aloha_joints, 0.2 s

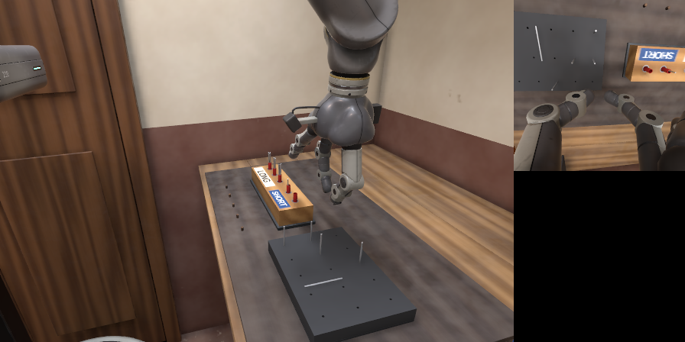R joints 27 57 17 84 -24 50 -112, 661 -140 145, 0 12 -99, 2 99 12, 13, tips 0 -19 176, 30 124 157, 0 17 178, -30 124 157. Torso joints 924. Camera 399 -584 397, 24 89 -40, 96 -27 -3
[0.478, 0.997, 0.291, 1.467, -0.412, 0.868, -1.949, 0.09, 0.000, -0.019, 0.176, 0.030, 0.124, 0.157, 0.000, 0.017, 0.178, -0.030, 0.124, 0.157, 0.924]

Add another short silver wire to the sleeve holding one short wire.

[0.532, 1.073, 0.284, 1.363, -0.432, 0.905, -2.031, 0.09, 0.000, -0.020, 0.176, 0.030, 0.125, 0.156, 0.000, 0.017, 0.178, -0.030, 0.125, 0.157, 0.924]
